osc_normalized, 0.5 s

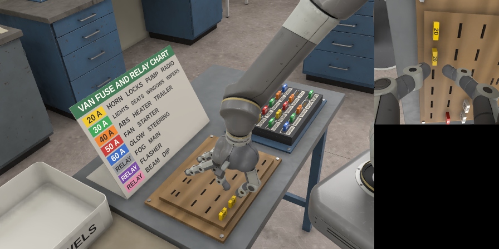R 346 225 64, 10 3 -99, 94 33 10, 18, tips 0 -22 176, 30 125 157, 0 19 178, -30 125 157. Camera -207 689 799, 69 -43 -58, -58 -81 -9

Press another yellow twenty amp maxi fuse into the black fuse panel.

[-0.011, 0.021, -0.203, 0.000, 0.000, 0.000, 0.77, 0.000, 0.000, 0.000, 0.000, 0.000, 0.000, 0.000, 0.000, 0.000, 0.000, 0.000, 0.000]
